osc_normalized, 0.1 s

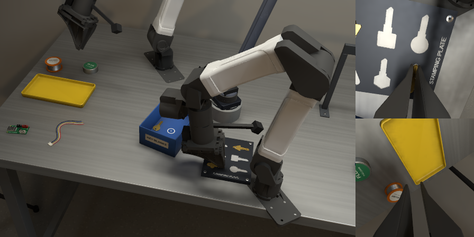R 339 -299 142, 48 -1 -88, 70 61 37, 16. L 129 196 25, -14 10 -99, 62 79 -1, 6. Camera 589 763 796, -37 -66 -66, -89 45 5

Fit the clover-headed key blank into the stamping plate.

[0.000, 0.000, 0.000, 0.000, 0.000, 0.000, 0.57, 0.000, 0.000, 0.000, -0.006, -0.005, 0.000, 0.45]
